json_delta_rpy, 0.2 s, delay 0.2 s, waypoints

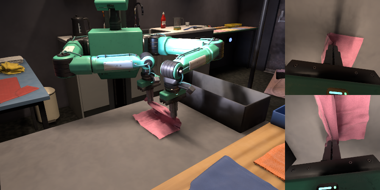R 461 165 80, -6 9 -99, 47 -88 -11, 2. L 626 246 81, -4 9 -100, 47 -88 -10, 2. Base. Camera 1437 32 534, -91 9 -40, 10 99 -2

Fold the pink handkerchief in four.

{"right": {"position": {"x": 2.0, "y": -2.2, "z": -0.7}, "grip": 0.01}, "left": {"position": {"x": -0.3, "y": 0.6, "z": 0.3}, "rotation": {"roll": -0.1, "pitch": -0.1, "yaw": 0.0}}, "base": {"forward": -0.1, "left": 0.3, "turn_left": 0.0}}
